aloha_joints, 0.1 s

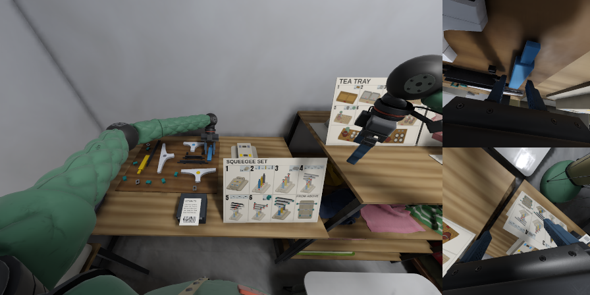R joints 106 79 -92 135 -78 97 2, 522 -376 383, 0 1 -100, -82 58 0, 110. L joints 73 26 -93 65 108 -104 44, 807 152 30, -66 -4 -75, 7 -100 -1, 41. Torso joints 696. Base. Camera 146 5 701, 73 8 -68, 11 -99 0
[1.271, 0.460, -1.616, 1.143, 1.886, -1.815, 0.776, 0.37, 1.853, 1.374, -1.608, 2.348, -1.368, 1.694, 0.029, 1.00, 0.696, 0.000, 0.000, 0.000]

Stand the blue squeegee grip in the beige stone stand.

[1.269, 0.460, -1.616, 1.143, 1.885, -1.814, 0.776, 0.37, 1.853, 1.374, -1.607, 2.348, -1.368, 1.694, 0.029, 1.00, 0.696, 0.000, 0.000, 0.000]
